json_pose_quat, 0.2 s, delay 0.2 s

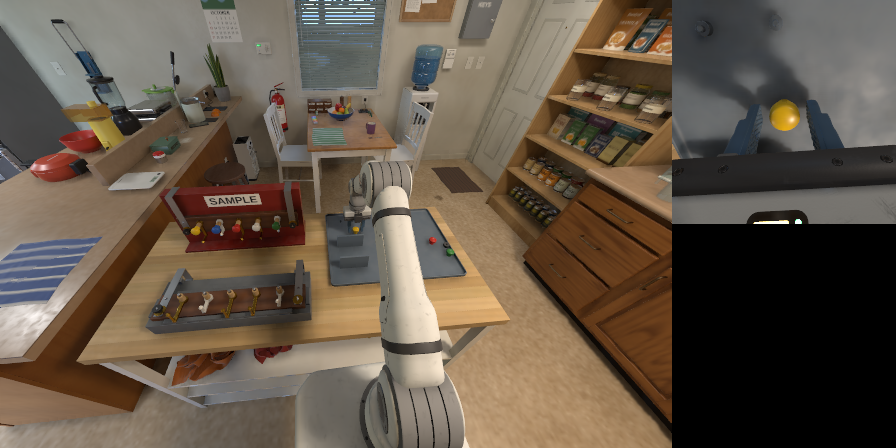R 718 -33 28, 0 0 -100, -1 -100 0, 45. Base. Camera 7 140 731, 73 -9 -68, -12 -99 0
{"arm": {"position": [0.718, -0.033, 0.028], "rotation": [0.002, 1.000, -0.003, -0.001], "gripper": 0.045}, "base": [0.000, 0.000, 0.000]}

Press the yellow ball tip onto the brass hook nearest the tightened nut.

{"arm": {"position": [0.718, -0.033, 0.026]}}
